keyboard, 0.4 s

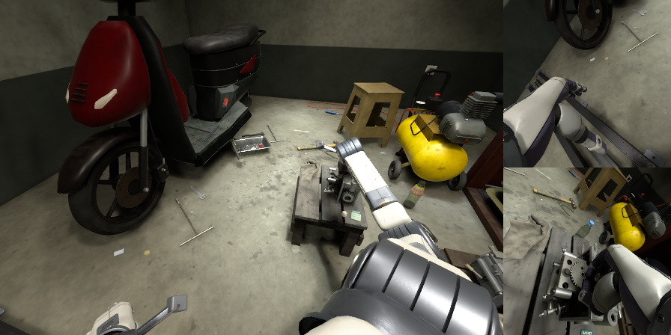R 377 545 692, 6 100 7, 58 -9 81, 0, tips 18 35 106, 19 55 108, 7 44 69, -10 40 61, -21 40 55. L -238 540 144, 0 100 0, 69 0 -72, 96, tips 15 12 123, 21 -106 124, 4 -106 125, -13 -107 122, -28 -104 102. Base. Camera 887, 0 59 81, 100 0 0

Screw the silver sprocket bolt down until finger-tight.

R> a1 e2 middle 0 1 -3 ring 0 0 -2 little -1 1 -2
